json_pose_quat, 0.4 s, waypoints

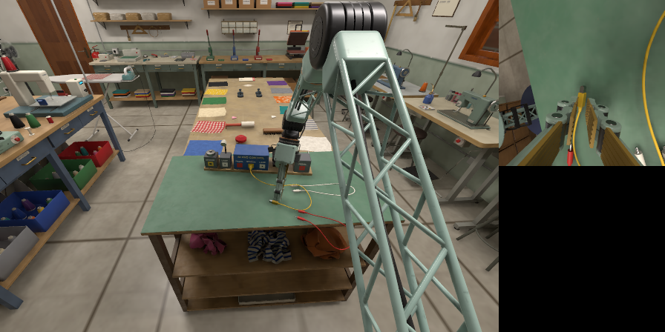R 769 34 43, -38 18 -91, 82 -38 -42, 16. Base. Camera 67 205 733, 80 -4 -59, -5 -100 0
{"arm": {"position": [0.769, 0.034, 0.043], "rotation": [0.184, -0.824, -0.524, 0.116], "gripper": 0.016}, "base": [0.000, 0.000, 0.000]}

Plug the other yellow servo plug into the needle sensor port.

{"arm": {"position": [0.765, 0.036, 0.031], "rotation": [0.183, -0.824, -0.524, 0.115]}}
